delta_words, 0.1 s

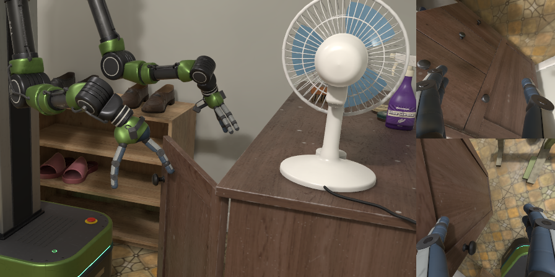R -135 515 1368, 28 94 -21, -93 21 -29, 126, tips 0 -75 145, 12 74 147, -12 74 147. L 109 532 1939, 52 84 -18, -15 29 95, 126, tips 0 75 145, 12 -74 147, -12 -74 146. Camera 1221, 2 28 96, 100 -7 0

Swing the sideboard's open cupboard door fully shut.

R right 59 down 4 away 24 tipaway 3 cw 3 tipright 2t500500501m500500500 L right 0 tipaway 0m500500500
